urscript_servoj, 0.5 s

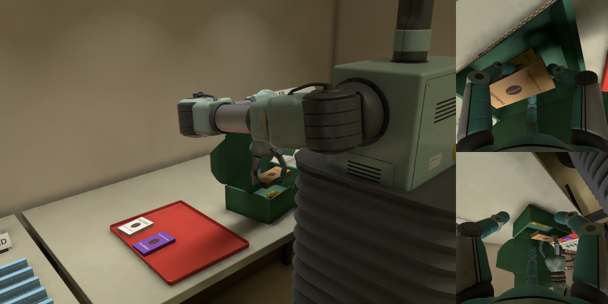R joints 50 91 -59 141 102 -65 -35, 338 -299 949, 29 38 -88, -28 91 30, 84, tips 0 -50 147, 43 25 146, -43 25 147. L joints 82 7 -93 94 114 -104 40, 452 -45 876, 0 0 -100, -18 98 0, 61, tips 0 36 146, 34 -20 146, -35 -20 146. Torso joints 367. Base. Camera -340 762 1367, 72 -60 -33, -65 -76 -3
servoj([0.8766, 1.5797, -1.0241, 2.4611, 1.7808, -1.1389, -0.6076]) # right
rq_move(105) # right
set_thumb([0.000, -0.050, 0.147]) # right
set_index([0.043, 0.025, 0.146]) # right
set_middle([-0.043, 0.025, 0.147]) # right
servoj([1.4284, 0.1275, -1.6314, 1.6326, 1.9863, -1.8077, 0.6895]) # left
rq_move(145) # left
set_thumb([0.000, 0.036, 0.146]) # left
set_index([0.034, -0.020, 0.146]) # left
set_middle([-0.035, -0.020, 0.146]) # left
set_torso([0.367])
set_base([0.000, 0.000, 0.0000])

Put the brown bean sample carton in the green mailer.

rq_move(104) # right
set_thumb([0.000, -0.050, 0.146]) # right
set_index([0.043, 0.025, 0.147]) # right
servoj([1.2984, 0.1193, -1.6580, 1.5655, 1.8295, -1.7416, 0.6198]) # left
rq_move(172) # left
set_thumb([0.000, 0.029, 0.144]) # left
set_index([0.023, -0.014, 0.144]) # left
set_middle([-0.023, -0.014, 0.144]) # left
set_base([0.000, 0.000, 0.0001])
